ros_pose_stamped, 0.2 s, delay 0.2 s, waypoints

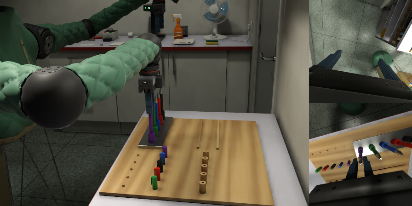R 619 -29 147, 0 0 -100, 2 100 0, 17. L 538 692 320, 0 0 -100, 0 -100 0, 110. Base. Camera 842 -1095 555, -18 92 -34, 98 18 -4
right_pose: {position: {x: 0.6194, y: -0.0286, z: 0.1473}, orientation: {x: -0.010, y: -1.000, z: 0.001, w: 0.000}}
right_gripper: {position: 0.0171}
left_pose: {position: {x: 0.5378, y: 0.6919, z: 0.3198}, orientation: {x: 1.000, y: 0.000, z: -0.001, w: 0.000}}
left_gripper: {position: 0.1100}
base: {forward: 0.0000, left: 0.0000, turn_left: 0.000}

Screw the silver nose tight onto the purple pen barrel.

right_pose: {position: {x: 0.6192, y: -0.0287, z: 0.1469}, orientation: {x: 0.311, y: -0.951, z: 0.002, w: 0.001}}
right_gripper: {position: 0.0001}
left_pose: {position: {x: 0.5376, y: 0.6917, z: 0.3197}, orientation: {x: 1.000, y: 0.001, z: 0.000, w: 0.000}}
